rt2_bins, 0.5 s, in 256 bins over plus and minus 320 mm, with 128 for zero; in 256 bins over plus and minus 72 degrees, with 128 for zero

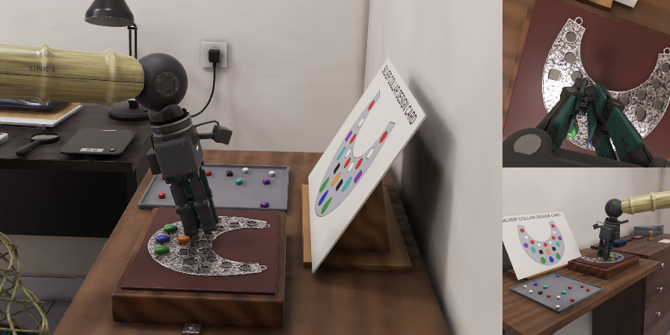R 820 -343 920, 24 4 -97, 16 -99 0, 16. Base. Camera 1123 -1292 1380, -21 91 -35, 97 23 1

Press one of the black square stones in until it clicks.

0 128 128 130 128 128 128 214 128 128 128
